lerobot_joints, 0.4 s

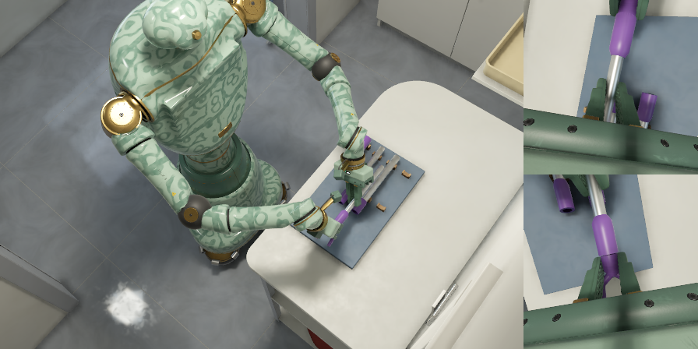R joints 69 12 -65 62 92 -84 151, 603 -23 934, 18 38 -91, 98 5 21, 20. L joints 51 21 -46 83 71 -82 151, 597 82 931, 41 -40 -82, -91 -5 -42, 15. Torso joints 369. Base. Camera 947 -492 2503, -35 26 -90, 74 67 -9
{"right_j1.pos": 69.1, "right_j2.pos": 12.1, "right_j3.pos": -64.7, "right_j4.pos": 62.2, "right_j5.pos": 91.8, "right_j6.pos": -83.6, "right_j7.pos": 150.5, "right_grip.pos": 18, "left_j1.pos": 50.9, "left_j2.pos": 20.7, "left_j3.pos": -45.8, "left_j4.pos": 83.5, "left_j5.pos": 71.0, "left_j6.pos": -82.2, "left_j7.pos": 151.4, "left_grip.pos": 13, "t1.pos": 368.9, "forward.pos": 0.0, "left.pos": 0.0, "turn_left.pos": 0.0}

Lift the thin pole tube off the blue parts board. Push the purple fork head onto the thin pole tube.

{"right_j1.pos": 69.0, "right_j2.pos": 12.4, "right_j3.pos": -64.5, "right_j4.pos": 62.2, "right_j5.pos": 91.9, "right_j6.pos": -83.6, "right_j7.pos": 150.4, "right_grip.pos": 0, "left_j1.pos": 51.0, "left_j2.pos": 20.5, "left_j3.pos": -45.9, "left_j4.pos": 83.5, "left_j5.pos": 70.9, "left_j6.pos": -82.5, "left_j7.pos": 151.6, "left_grip.pos": 0, "t1.pos": 368.9, "forward.pos": 0.1, "left.pos": 0.0, "turn_left.pos": 0.0}
